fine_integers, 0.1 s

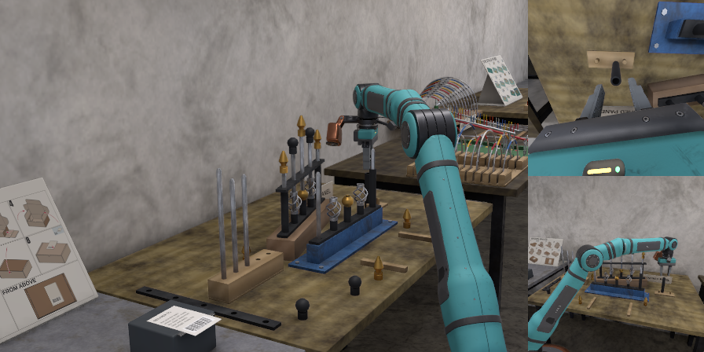R 759 -583 919, 0 0 -100, -42 91 0, 43. Base. Camera -493 1232 1410, 67 -70 -23, -73 -68 -3
75902,-58308,91855,6716,-30664,-65,4336,0,0,0

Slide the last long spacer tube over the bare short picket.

75874,-58351,89266,6714,-30658,-80,4336,-1,-2,1
